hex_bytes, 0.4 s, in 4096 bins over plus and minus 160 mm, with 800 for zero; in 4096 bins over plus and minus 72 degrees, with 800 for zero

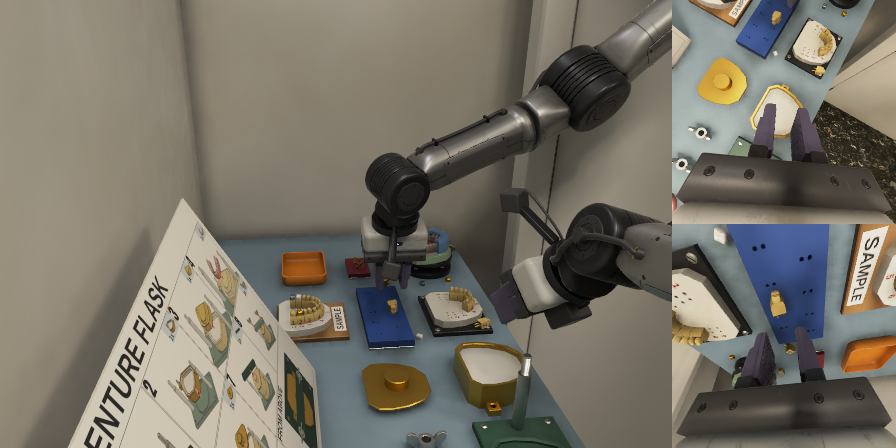R 84 441 815, -1 98 21, -100 0 -6, 27. L 214 366 605, -33 73 60, 90 5 44, 21. Base. Camera 501, 0 39 92, 100 1 0

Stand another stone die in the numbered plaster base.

82D8108C57FC7FF7F2DE1800800800800800800C76800800800
